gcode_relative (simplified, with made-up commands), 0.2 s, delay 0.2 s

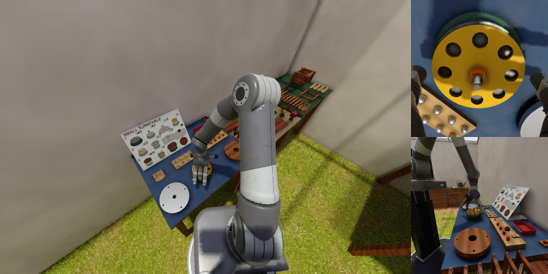R 473 136 876, 0 0 -100, -98 18 0, 144, tips 0 -85 177, 30 124 157, 0 82 179, -30 121 160. Base. Camera 19 150 1703, 66 -6 -75, -9 -100 0

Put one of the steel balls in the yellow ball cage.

G91 G1 X11.5 Y22.5 Z6.9 A0.1 B0.6 C-0.5 S116.3
M100 (thumb) 0.0 3.9 0.2
M100 (middle) 0.0 -8.2 0.2
